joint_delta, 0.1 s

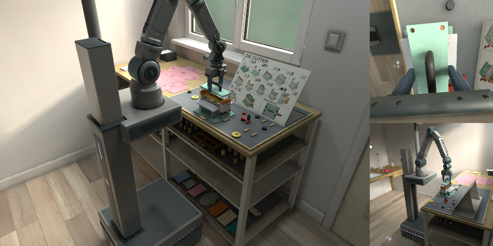R joints 2 22 -11 129 9 30 -109, 433 -75 169, 0 0 -100, 100 -1 0, 65. Torso joints 588. Base. Camera -490 -985 738, 53 67 -52, 78 -62 -2

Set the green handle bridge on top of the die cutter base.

R506499499503500497496490
